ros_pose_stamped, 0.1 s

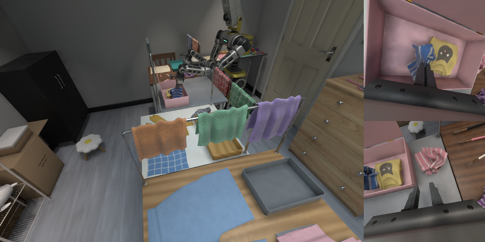R 512 -165 960, 57 0 -82, -1 -100 0, 26. L 629 151 915, 26 -25 -93, -1 -97 26, 2. Base. Camera 813 1452 1583, -12 -76 -64, -98 21 -6
right_pose: {position: {x: 0.5125, y: -0.1649, z: 0.9598}, orientation: {x: 0.954, y: -0.005, z: 0.300, w: 0.001}}
right_gripper: {position: 0.0262}
left_pose: {position: {x: 0.6293, y: 0.1507, z: 0.9152}, orientation: {x: 0.983, y: 0.011, z: 0.130, w: 0.130}}
left_gripper: {position: 0.0023}
base: {forward: 0.0000, left: 0.0000, turn_left: 0.000}

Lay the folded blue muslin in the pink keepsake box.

right_pose: {position: {x: 0.5125, y: -0.1649, z: 0.9596}, orientation: {x: 0.954, y: -0.005, z: 0.300, w: 0.001}}
left_pose: {position: {x: 0.6298, y: 0.1688, z: 0.9064}, orientation: {x: 0.983, y: 0.017, z: 0.128, w: 0.128}}
left_gripper: {position: 0.0031}
base: {forward: -0.0002, left: 0.0000, turn_left: 0.000}
